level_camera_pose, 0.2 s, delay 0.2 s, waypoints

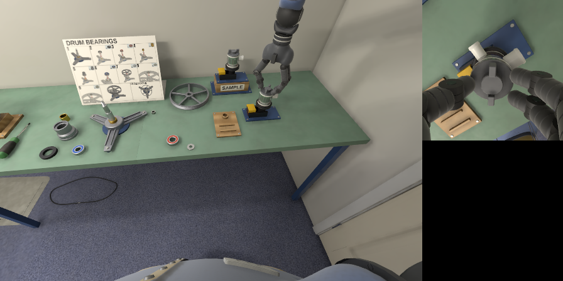R 243 445 665, -1 100 0, 85 0 -53, 40, tips 0 -33 177, 15 30 178, -15 30 178. Base. Camera 604, 0 77 64, 100 0 0
R561611416499600500585500447040t500500500i500500500m500500500 B500500500

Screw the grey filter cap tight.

R561612416499600499585500448033t500506500i500495500m500495500
